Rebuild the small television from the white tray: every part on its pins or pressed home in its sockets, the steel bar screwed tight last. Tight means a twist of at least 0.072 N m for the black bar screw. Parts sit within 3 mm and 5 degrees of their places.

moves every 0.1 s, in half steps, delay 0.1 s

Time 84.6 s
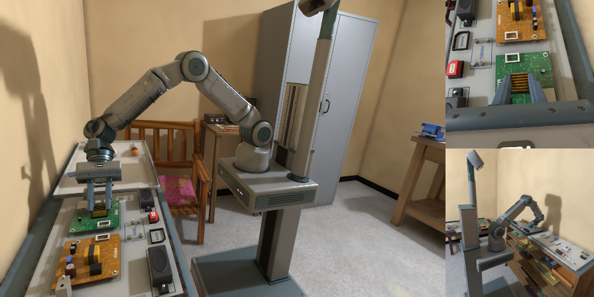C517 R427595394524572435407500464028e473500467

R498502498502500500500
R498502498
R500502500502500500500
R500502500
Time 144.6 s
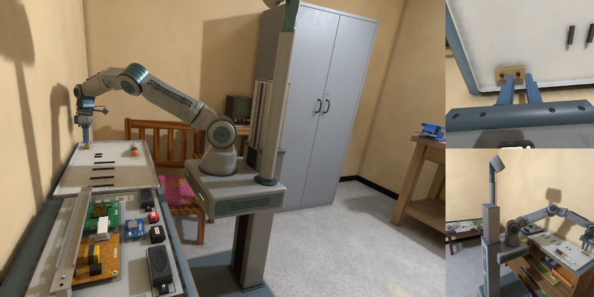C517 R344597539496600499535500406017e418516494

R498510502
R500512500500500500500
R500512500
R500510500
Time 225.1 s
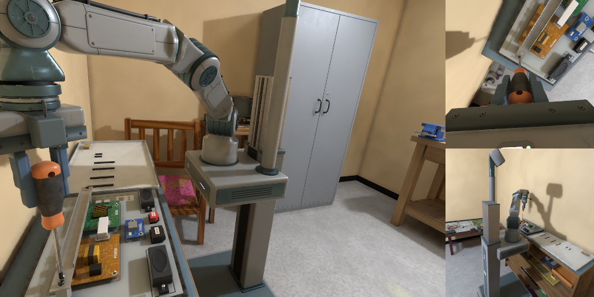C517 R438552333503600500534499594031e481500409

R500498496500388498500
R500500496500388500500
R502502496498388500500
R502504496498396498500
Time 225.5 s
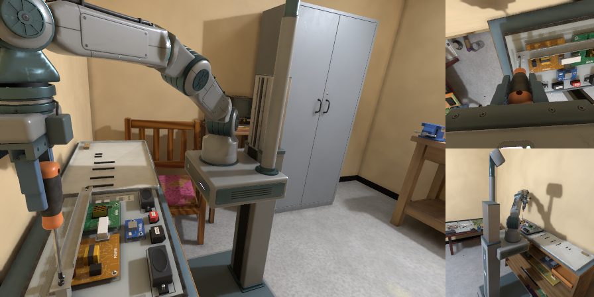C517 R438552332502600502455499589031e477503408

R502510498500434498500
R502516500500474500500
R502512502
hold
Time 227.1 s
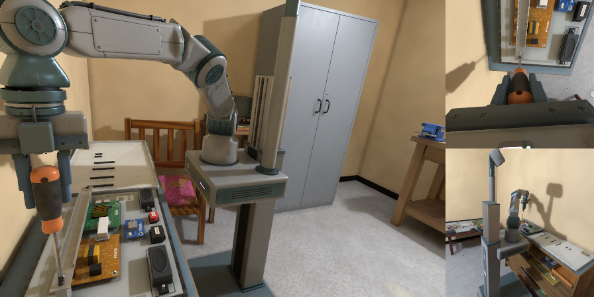C517 R439553334501600496595500530031e488497409

R506510500502620498500
R506510500502620498500
R506510498502620500500e524516485
R506510496502620500500e522522483
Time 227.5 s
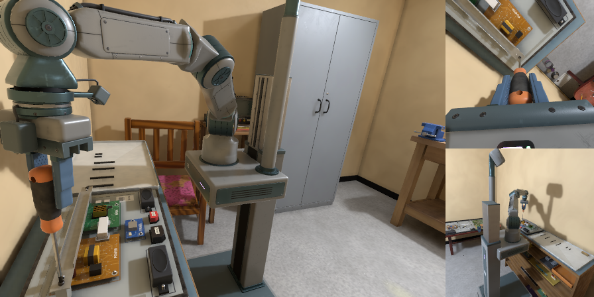C517 R440553334498600497585500448031e492497407

R504510496502620500500e514524486
R502510496500620500500e510522486
R502510496500620500500e504522484
R502510494502620500500e500526486
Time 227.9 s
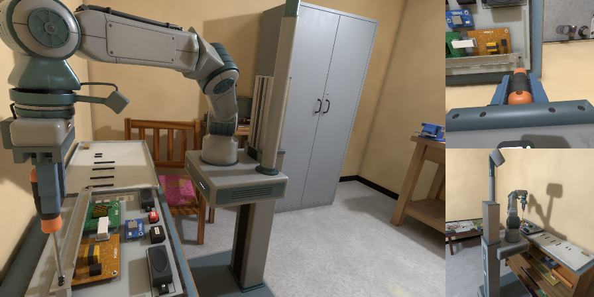C517 R441553333497600498527499404031e494501405

R500510494502620500500e492530486
R498506494500620500500e486526486
R496502496500608500500
R498496498500552500500
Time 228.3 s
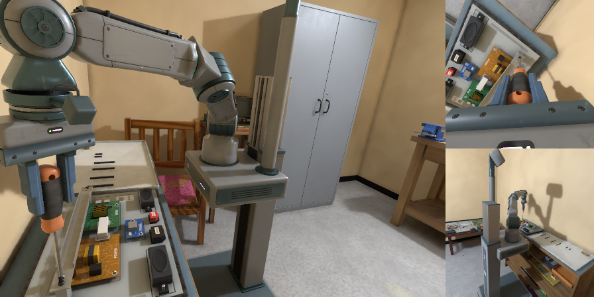C517 R441553332497600502438500421031e491506403

R500490502500488500500
R502488504500436500500
R502494504500404500500
R500498506500390500500e514482506
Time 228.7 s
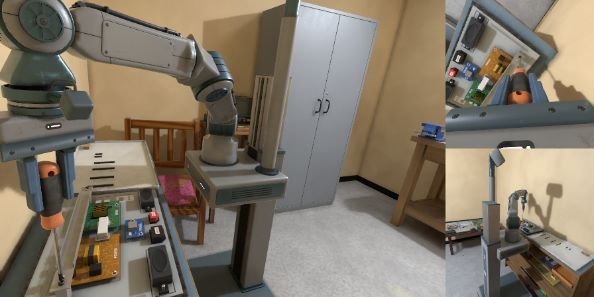C517 R441552332497600501470500405031e492504404

R500498506500388500500
R500498506500388500500
R498500506500386498500
R496498506500386498500
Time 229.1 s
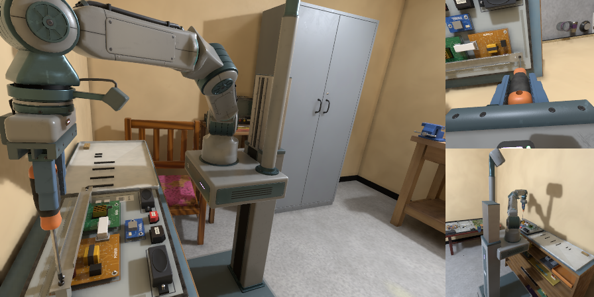C517 R441552333497600499550500413031e493500406

R496498504500388500500e492488508
R496498504500388500500
R496500502500388500500
R494498500498388498500
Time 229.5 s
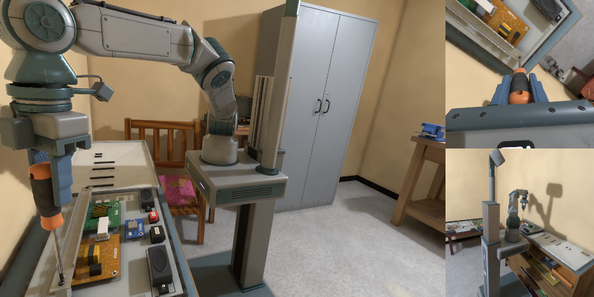C517 R440552334499600498597500477031e490497408

R494498500498388498500e478500505
R494500498500386500500
R496500498500386500500
R496500498500388500500
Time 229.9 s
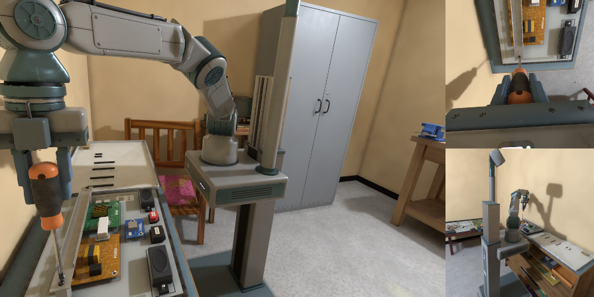C517 R439552333502600498588499548031e486497409

R496498498498388500500
R496500496498388500500
R498498494500388500500e480520493
R500500494500388500500
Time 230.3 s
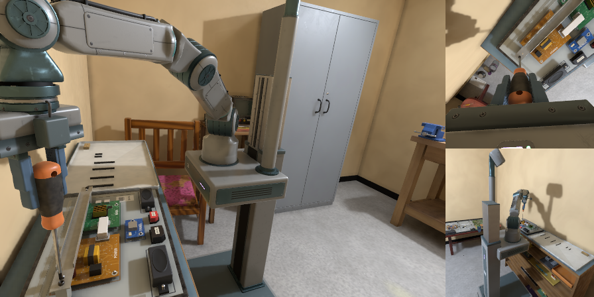C517 R438552333503600500525500597031e481499409

R502500494500388498500
R502502496500388498500
R502504496500394500500
R502510498500432500500
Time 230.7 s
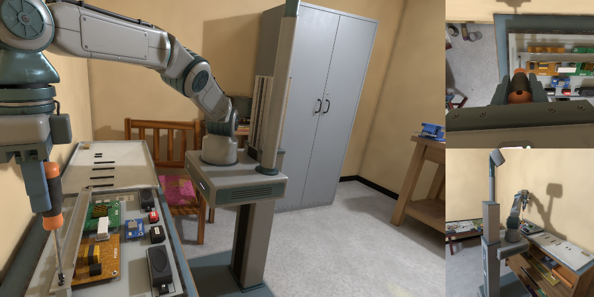C517 R438552331502600503439499579031e477503408

R502514500
R500512502
R500508502500500500500
hold
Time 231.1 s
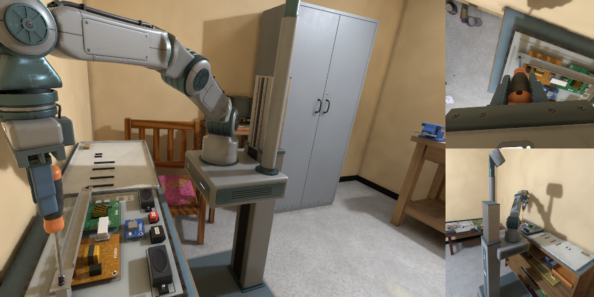C517 R439553331502600502430500572031e477503408

hold
R498508502502548500500
R496510504502596500500e512500496
R496510506502618500500e518494496
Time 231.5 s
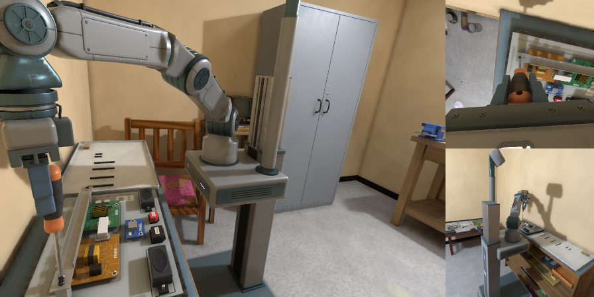C517 R438553332503600501457500590031e478502408

R498510506502618500500
R500510506502618502500
R500510506502620500500
R502510504504620500500
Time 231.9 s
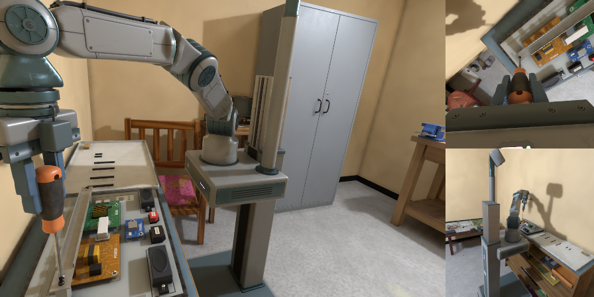C517 R438553333503600498540500592031e482498409

R502510504504620500500e526500493
R504510504502620500500e532498493
R506510504502620500500e532498493
R506510502502620500500
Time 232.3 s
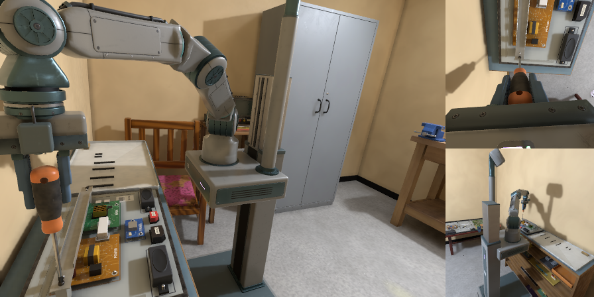C517 R439553334501600496595500530031e488497408

R506510500502620500500
R506510500502620500500
R506510498502620500500
R504510498502620498500e518522486
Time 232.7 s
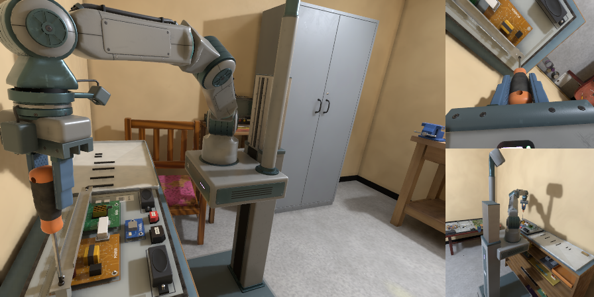C517 R440553334498600497585500448031e492497407

R504510496502620498500
R504510494502620500500
R504510494502618500500
R500510494502618500500
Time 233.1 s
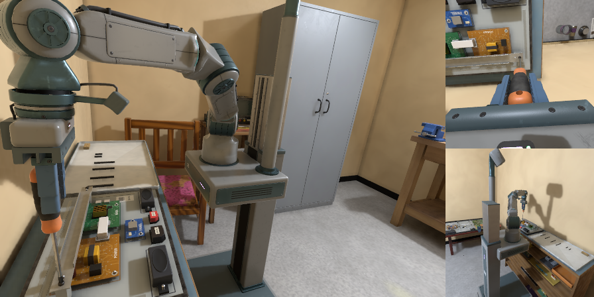C517 R441553333496600499516499401031e494502405

R498510494502620500500e494530486
R498506494500620500500e492530486
R498502496500610500500
R498496498500554500500
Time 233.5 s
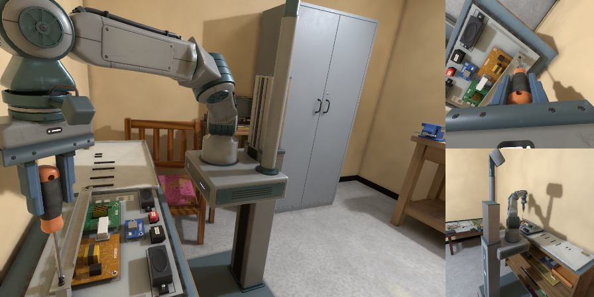C517 R441553332497600502438500421031e492507403

R500490502500488500500
R502488504500434500500
R504492506500402500500
R500498506500390500500
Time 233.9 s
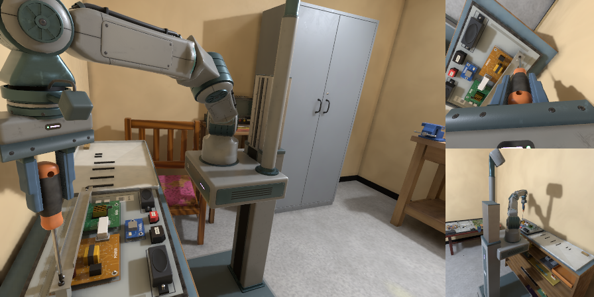C517 R441552332497600501470500405031e492504404

R500498506500388500500e512480508
R498498506500388500500
R498498504500388500500
R496500506500386500500e494484510
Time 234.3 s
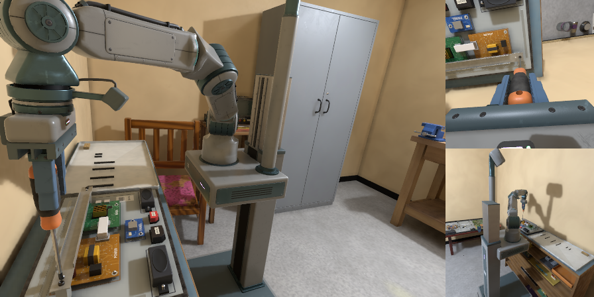C517 R441552333497600499549500413031e493500406

R496500506500386498500
R496498504500388498500
R494498502500388500500e484492506
R494498500498388500500
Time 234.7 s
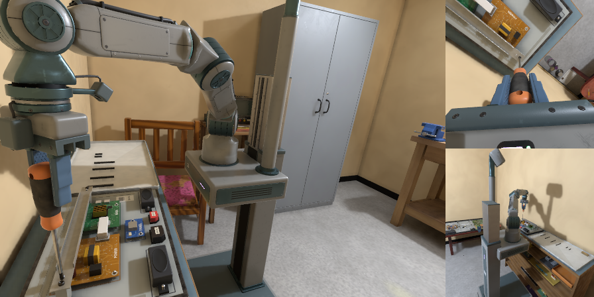C517 R440552334500600498597500477031e490498408

R494500498498388500500
R494498498500388498500
R494500498500386500500e478510501
R496500498500386500500
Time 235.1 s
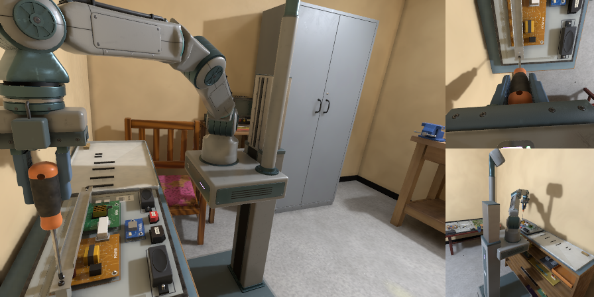C517 R439552333502600498588499547031e486497409

R498500496500388500500
R496498496500388498500
R498498496500388498500
R500498496498388500500
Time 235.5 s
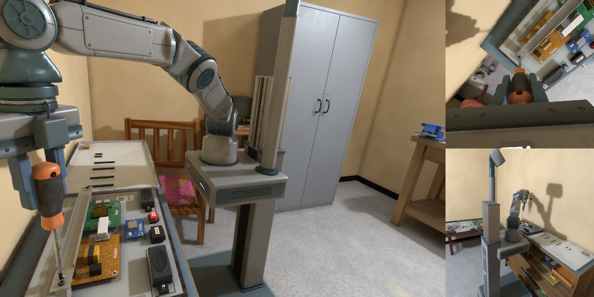C517 R438552333503600501525499597031e481500408

R502500496498388500500e490512492
R502502494500388498500
R504506494500394498500
R502510498500432500500
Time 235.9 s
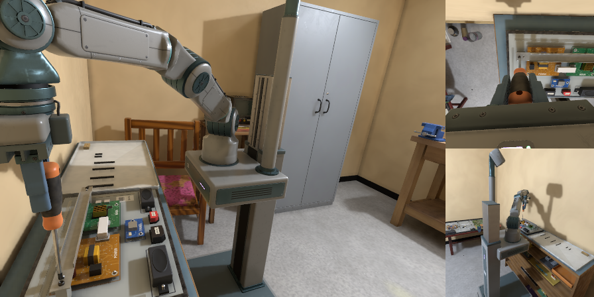C517 R438553331502600503439499579031e477504407

R500514502
R500512502
hold
hold
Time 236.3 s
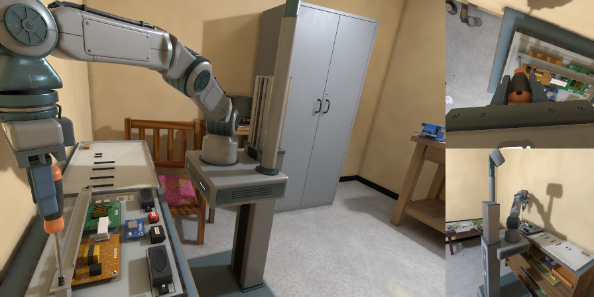C517 R439554331502600502430499572031e478503408

R498508502502548500500
R496510504502596500500
R496510506502616500500
R498510506502618500500e524488499
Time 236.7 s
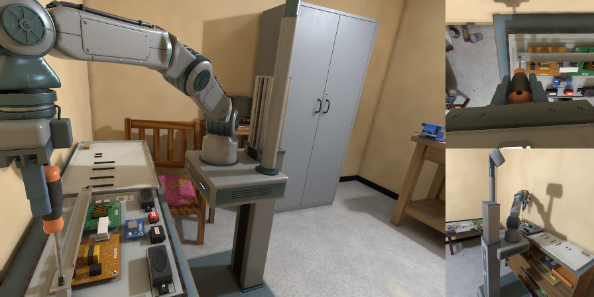C517 R438554332503600501477500597031e478502408

R500510506502620502500
R502510506502620502500
R502510506502620500500
R502510504502620500500
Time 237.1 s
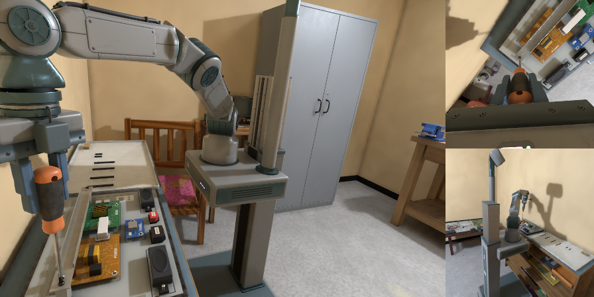C517 R438554333503600498558500581031e484498409

R504510502504620500500e528504493
R504510502502618500500e530504491
R506510502502618500500e530504491
R506510502502620500500
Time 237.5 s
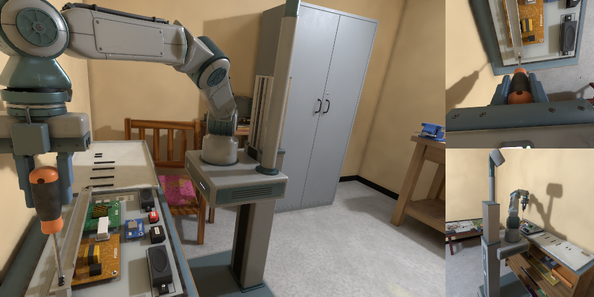C517 R439553334501600496600500509031e490497408

R506510500502620500500
R506510498502620500500
R504510496502620500500e516522486
R504510496502620500500e514526484
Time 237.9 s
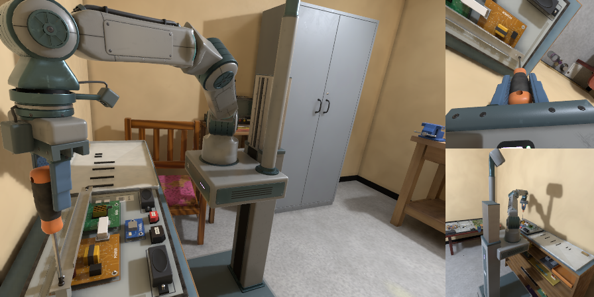C517 R440553334498600497572499431031e494499406

R502510496502620500500e510526484
R502510496502620500500
R500510494502620500500
R500510494502618500500
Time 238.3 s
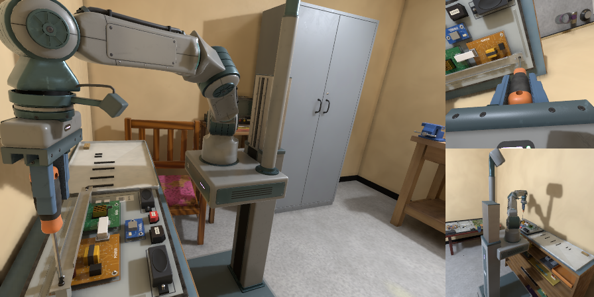C517 R441554332496600499495499400031e494503404

R498506494502618500500
R496502496502608500500
R498496498500554500500
R500490502500488500500e504500502
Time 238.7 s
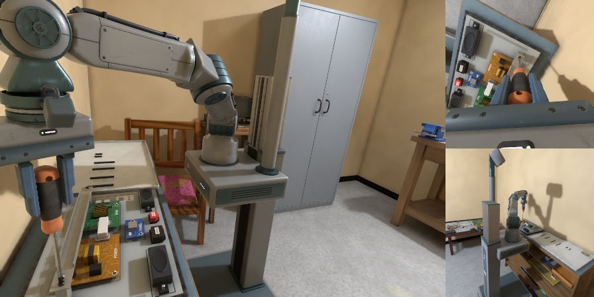C517 R440554331498600502434500425031e491507403

R502488504500434502500e512492502
R502494506500404500500e514484506
R502498506500390500500
R500498506500388500500
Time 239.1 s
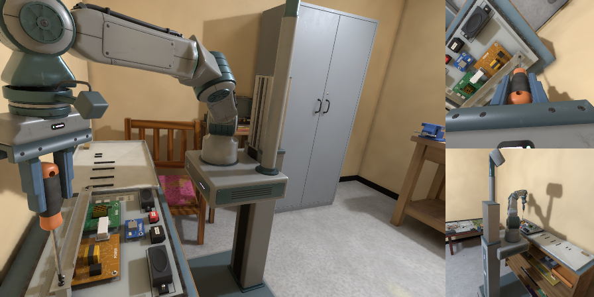C517 R441552332496600500490500400031e493504404

R500498506500388500500
R498500506500388498500e498484510
R496498506500386498500
R496500504500386500500
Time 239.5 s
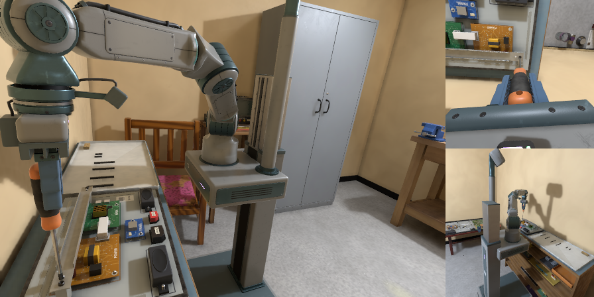C517 R440552333498600498558500419031e494500406

R494498502500388500500
R496498502500388500500e484494506
R494500502500388500500
R496500500500388498500
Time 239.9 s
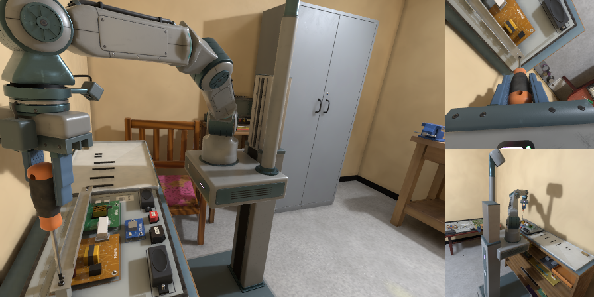C517 R439552334500600498600500498031e490498408

R494498498498388498500
R494498498498386498500e478504501
R496498498498386500500
R496500496500388500500
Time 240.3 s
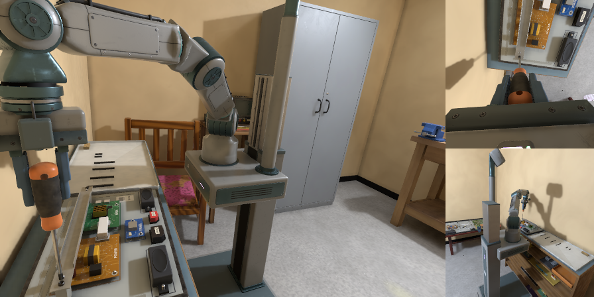C517 R438552333503600498569499572031e484498408

R498500494500388500500
R498500496500388500500
R500498496498388500500
R500498496498388498500e486518494
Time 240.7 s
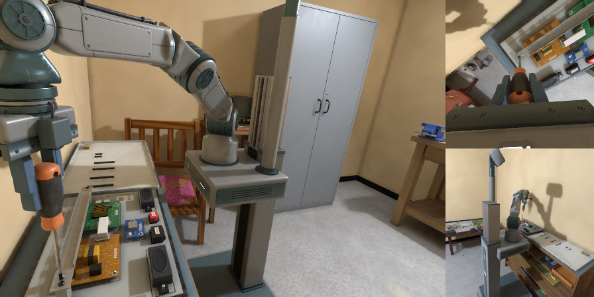C517 R438552332503600501494499600031e479501408

R502502496500388498500
R504506494500394500500
R504510498500432500500
R500514500
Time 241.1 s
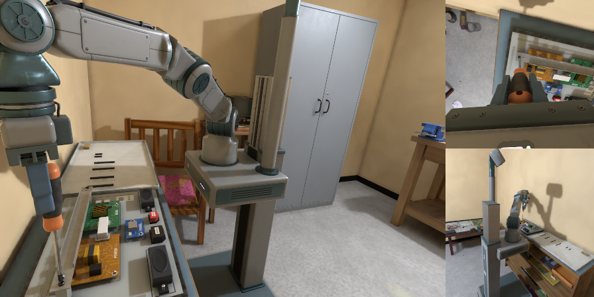C517 R438553331502600503434499575031e478504407

R500512502500496500500
hold
hold
hold
